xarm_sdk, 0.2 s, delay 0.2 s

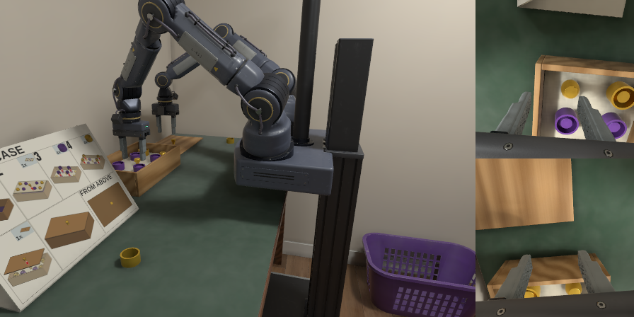R 580 -225 135, 0 0 -100, -100 -1 0, 57. L 517 140 133, 0 0 -100, 100 2 0, 57. Base. Camera -73 1022 464, 23 -92 -32, -97 -25 2
right.set_servo_cartesian([579.9, -224.8, 135.4, -179.9, -0.1, -89.2])
right.set_gripper_position(440)
left.set_servo_cartesian([517.2, 140.1, 132.7, 179.9, -0.1, 91.3])
left.set_gripper_position(440)
base.move(0.0, 0.0, 0.0)

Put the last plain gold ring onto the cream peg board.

right.set_servo_cartesian([539.4, -296.5, 134.8, -180.0, -0.1, -88.9])
right.set_gripper_position(471)
left.set_servo_cartesian([445.6, 167.9, 133.5, 179.8, -0.1, 91.4])
left.set_gripper_position(471)
base.move(0.2, 0.0, 0.0)
